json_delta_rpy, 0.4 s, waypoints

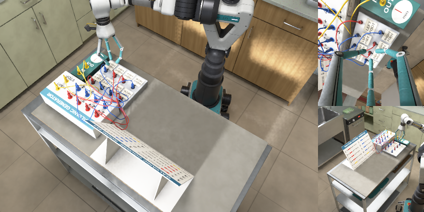R 353 -499 167, 16 10 -98, -88 47 -9, 33, tips 0 -24 200, 20 11 200, -20 11 200. Base. Camera 1186 -84 1157, -54 -12 -84, -23 97 1

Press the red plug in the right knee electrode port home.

{"arm": {"position": {"x": 10.6, "y": 53.0, "z": 69.2}, "rotation": {"roll": 2.3, "pitch": -1.8, "yaw": -16.4}, "grip": 0.25, "thumb": {"thumb_x": 0.0, "thumb_y": -5.0, "thumb_z": 0.0}, "index": {"index_x": 4.9, "index_y": 2.8, "index_z": 0.0}, "middle": {"middle_x": -5.1, "middle_y": 2.8, "middle_z": 0.0}}, "base": {"forward": -0.2, "left": 0.0, "turn_left": 0.0}}
